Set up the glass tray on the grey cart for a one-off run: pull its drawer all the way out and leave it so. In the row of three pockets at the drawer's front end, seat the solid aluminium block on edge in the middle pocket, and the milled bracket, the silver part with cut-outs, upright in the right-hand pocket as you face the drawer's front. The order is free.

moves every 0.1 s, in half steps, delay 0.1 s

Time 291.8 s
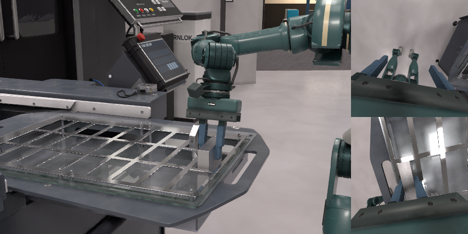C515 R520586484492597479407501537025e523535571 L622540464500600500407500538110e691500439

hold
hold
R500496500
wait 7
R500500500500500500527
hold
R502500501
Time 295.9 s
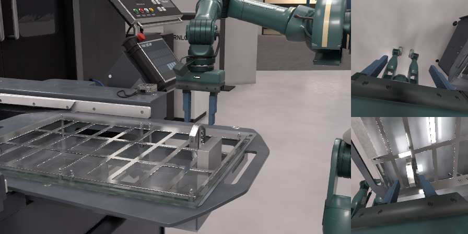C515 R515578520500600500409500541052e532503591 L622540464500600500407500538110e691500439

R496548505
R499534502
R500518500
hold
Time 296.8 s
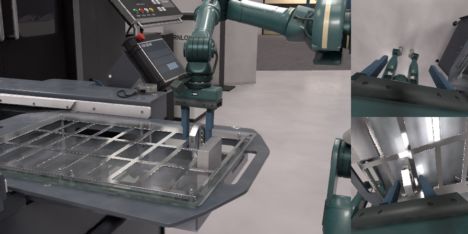C515 R515586521500600500409500542041e531505590 L622540464500600500407500538110e691500439

R500500500500500500460
hold
hold
hold
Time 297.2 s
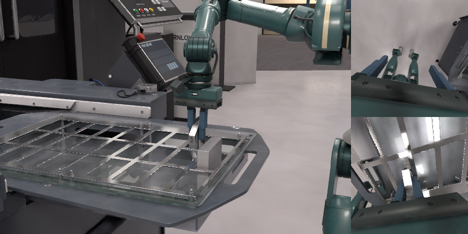C515 R515586521500600500409500542016e531505590 L622540464500600500407500538110e691500439

hold
R500492500
R500478500
R500460500
R502442501
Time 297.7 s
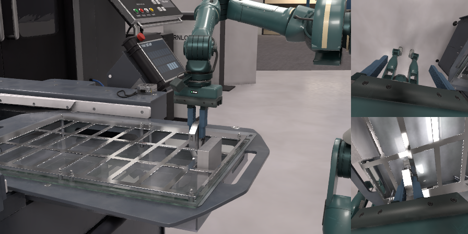C515 R515583521500600500409500542016e532503591 L622540464500600500407500538110e691500439

R502432501
R502430501e510490513
R513440493500498500500e504500508
R538458481500496500500
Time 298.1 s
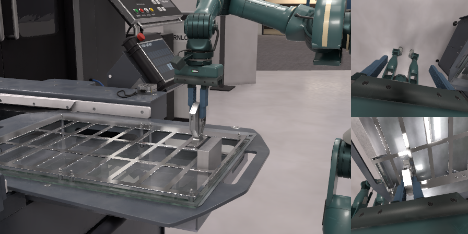C515 R515569521499600500409500541016e534501593 L622540464500600500407500538110e691500439

R561478472501494498500
R569498468501494498500
R558510472
R538514481498498499500
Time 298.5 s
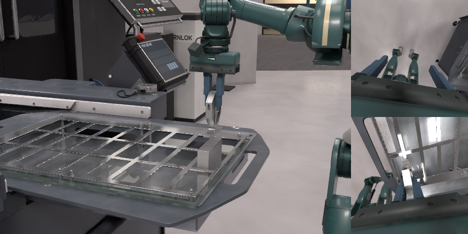C515 R528565515500600500407500538016e530506590 L622540464500600500407500538110e691500439

R520512491
hold
hold
hold
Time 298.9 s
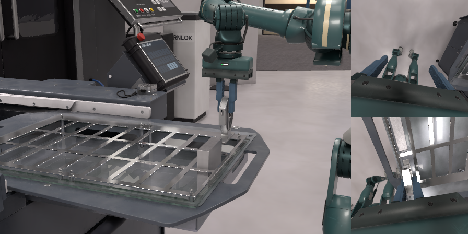C515 R532567513500600500407501537016e530507589 L622540464500600500407500538110e691500439

hold
hold
R501512498
R502528497
R502542497500498500500
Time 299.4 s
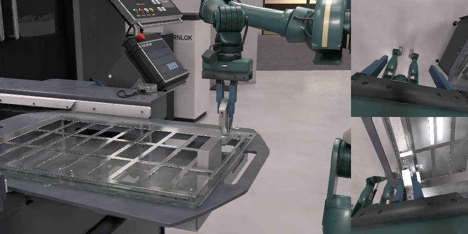C515 R532570513500600500407500537016e529508588 L622540464500600500407500538110e691500439

R501548498
R500550500
R500548500
R500542500
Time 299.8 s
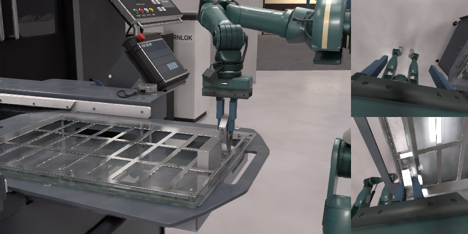C515 R532581513501600500407501537016e528510587 L622540464500600500407500538110e691500439

R500532500
R500522500
R498514499
R500508500
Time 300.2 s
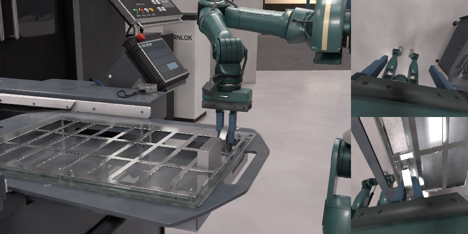C515 R532586512500600500407501537016e528512586 L622540464500600500407500538110e691500439

hold
hold
R498500499
hold
hold
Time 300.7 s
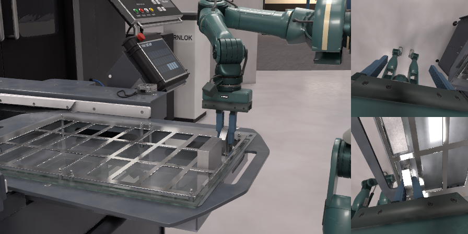C515 R532586512500600500407500537016e527512586 L622540464500600500407500538110e691500439

hold
R502502501500500500536
hold
hold
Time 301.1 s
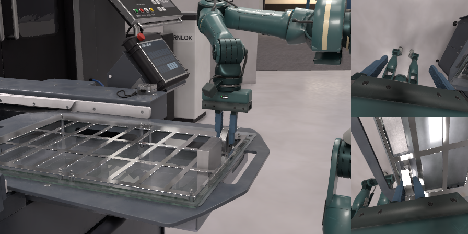C515 R532586512500600499407500537029e528512586 L622540464500600500407500538110e691500439

hold
hold
hold
R500498500
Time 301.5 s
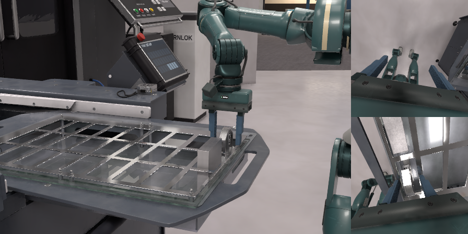C515 R532586512500600500407501537052e528512586 L622540464500600500407500538110e691500439

R500488500
R502476501
R502452501
R500428500
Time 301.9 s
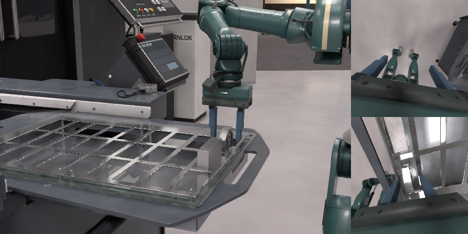C515 R532581513500600499407500537052e528510587 L622540464500600500407500538110e691500439

R498414493
R494412485
R489422468
R482434455
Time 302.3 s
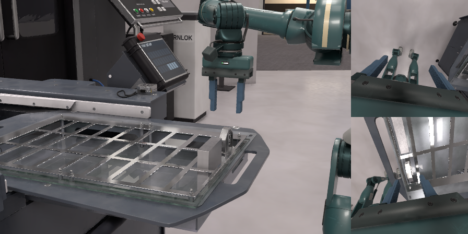C515 R531562509500600499407500536052e527514584 L622540464500600500407500538110e691500439

R482454458e472614416
R488470470e486566430
R495484483e494526459
R499496494e498508483
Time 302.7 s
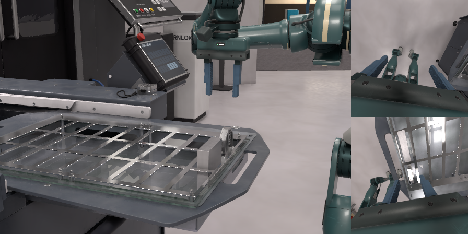C515 R528554502500600500407500536052e523530571 L622540464500600500407500538110e691500439

R498500499e500500497
Re500498500
hold
hold
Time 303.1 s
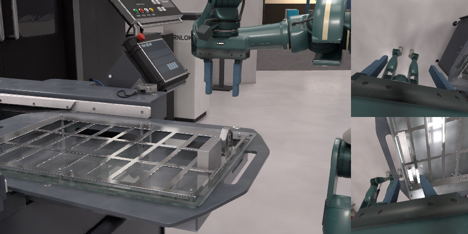C515 R528554502500600500407500536052e523530571 L622540464500600500407500538110e691500439

hold
hold
hold
hold
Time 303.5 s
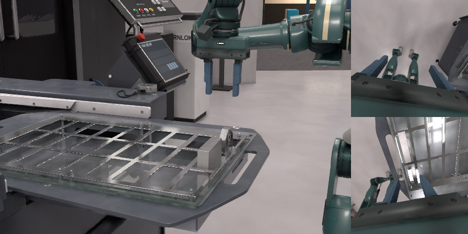C515 R528554502500600500407500536052e523530571 L622540464500600500407500538110e691500439

hold
hold
hold
hold
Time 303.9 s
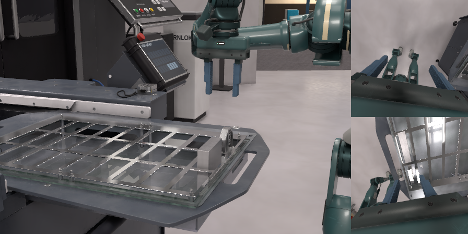C515 R528554502500600500407500536052e523530571 L622540464500600500407500538110e691500439

done
